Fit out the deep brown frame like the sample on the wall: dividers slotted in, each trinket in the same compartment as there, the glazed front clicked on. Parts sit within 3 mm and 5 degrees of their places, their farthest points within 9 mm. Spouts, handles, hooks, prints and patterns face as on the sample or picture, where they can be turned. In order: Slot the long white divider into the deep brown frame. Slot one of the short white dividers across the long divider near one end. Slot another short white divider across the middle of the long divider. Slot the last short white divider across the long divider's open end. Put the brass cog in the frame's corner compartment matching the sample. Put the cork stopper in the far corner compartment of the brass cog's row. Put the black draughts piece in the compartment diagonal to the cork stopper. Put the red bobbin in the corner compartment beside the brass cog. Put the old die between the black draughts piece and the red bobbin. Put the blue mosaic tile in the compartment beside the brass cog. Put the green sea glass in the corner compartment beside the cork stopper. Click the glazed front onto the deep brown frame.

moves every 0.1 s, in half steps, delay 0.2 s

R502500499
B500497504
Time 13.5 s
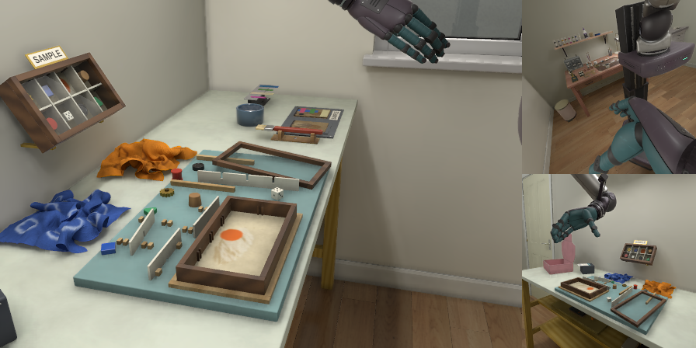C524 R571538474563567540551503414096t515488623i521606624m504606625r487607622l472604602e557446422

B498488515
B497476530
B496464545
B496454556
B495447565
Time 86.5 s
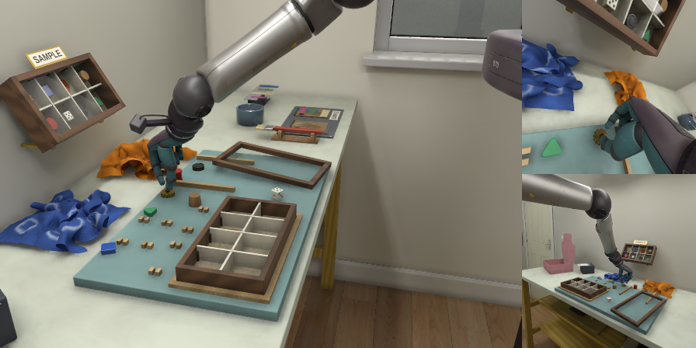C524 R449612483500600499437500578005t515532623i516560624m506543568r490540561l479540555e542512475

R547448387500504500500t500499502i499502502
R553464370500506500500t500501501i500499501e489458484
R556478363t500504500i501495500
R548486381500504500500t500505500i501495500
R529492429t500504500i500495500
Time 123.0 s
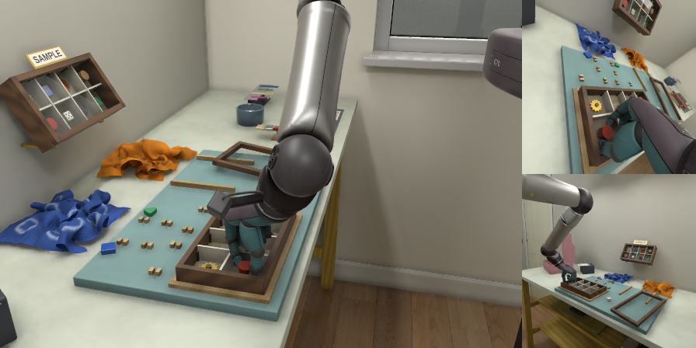C524 R494614407500600499446501584017t515524625i515567625m507544571r490541562l479540557e529505450

Ri499503500m500500502
Rr500501501
R501498502r500501501
R501492502i500503501
R501482502
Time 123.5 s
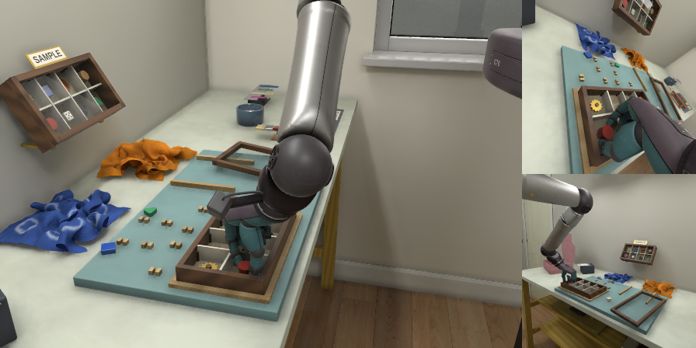C524 R494614407500600499446501584016t515525625i515567625m506543574r490540565l478540559e529505450

R501464502i500503501
R504448507i500501500e506470515
R509436532500496500500i500499500e517452539
R517432564500494500500i500498500e532440565
R523442599500490500500e548432590
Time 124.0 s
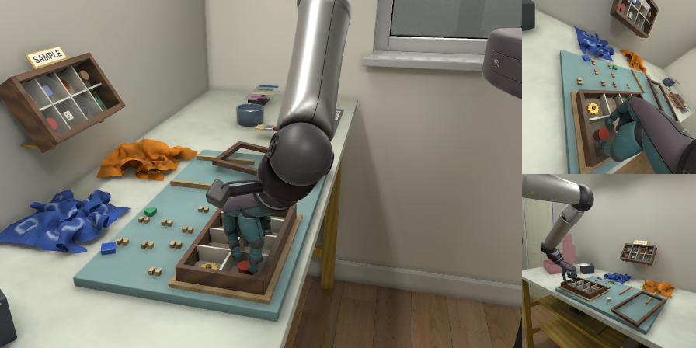C524 R494609407500600500446500584018t515525625i515571626m506543574r490540566l478540559e529501452

R529458621500488500500e561436597
R532474636500488500500e571444598
R531484638500488500500e578450594
R532490640500488500500e583454587
R531498638500488500500e586460580
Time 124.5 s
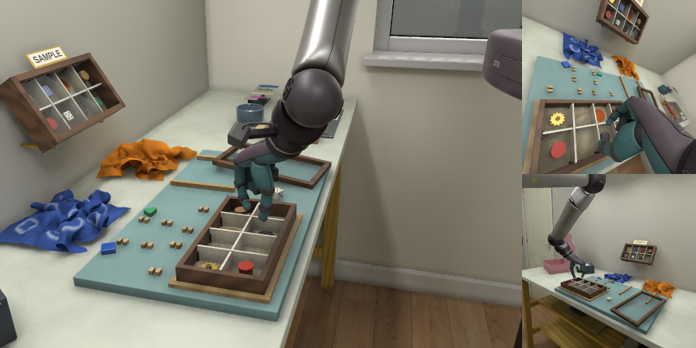C524 R498598428500600500440500580017t515525625i515569626m506543574r490540566l478540559e540488470

R533504637500488500500e586468571
R532510636502488499500e584474565
R530518628502488499500
R527526613501490502500
R521536587501492502500
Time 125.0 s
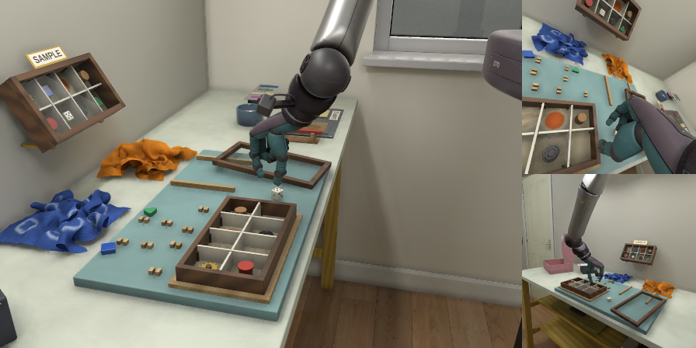C524 R504597459500600499432501574017t515525625i515569626m506543574r490540566l478540559e558479488

R517542559500494500500
R509538532e512534518
R505530513
hold
hold
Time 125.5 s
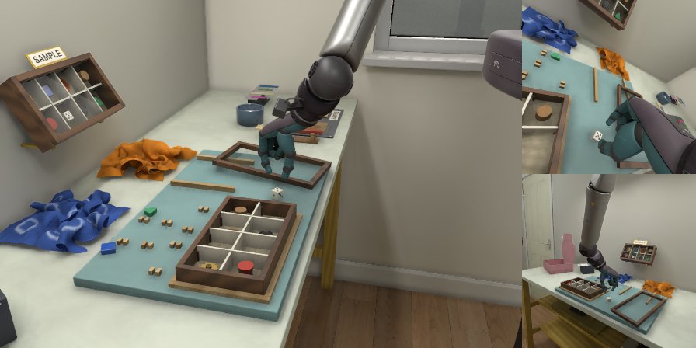C524 R508605478501600500428501569017t515525625i515569626m506543574r490540566l478540559e568482496

R501500497
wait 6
R503498498
hold
hold
hold
R503514498
